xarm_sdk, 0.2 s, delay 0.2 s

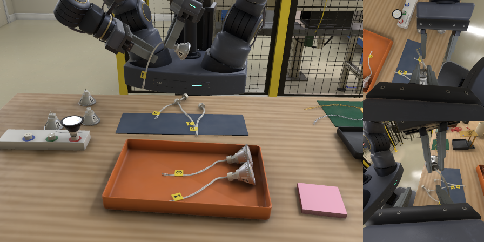R 452 -31 154, -34 76 -56, 92 39 -4, 64. L 466 25 191, 21 -38 -90, -92 -39 -5, 16. Camera 1336 219 450, -86 -16 -48, -18 98 0
right.set_servo_cartesian([451.9, -30.6, 154.4, -175.5, -56.1, 109.0])
right.set_gripper_position(495)
left.set_servo_cartesian([466.1, 25.4, 190.6, -177.1, -25.8, -68.3])
left.set_gripper_position(125)

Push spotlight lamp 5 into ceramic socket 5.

right.set_servo_cartesian([485.0, -65.3, 135.8, -167.5, -40.6, 95.6])
left.set_servo_cartesian([558.6, 77.2, 185.1, -172.1, -13.1, -75.7])
left.set_gripper_position(1)
